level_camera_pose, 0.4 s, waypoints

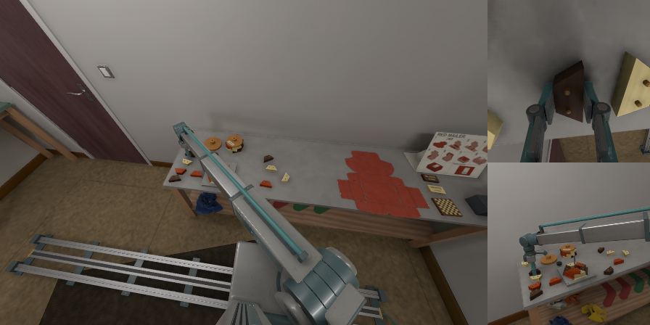R -376 880 743, 0 100 0, -26 0 -97, 32. Base. Camera 899, 0 80 60, 100 0 0
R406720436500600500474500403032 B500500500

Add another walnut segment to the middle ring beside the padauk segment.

R410713432500600500461500408000
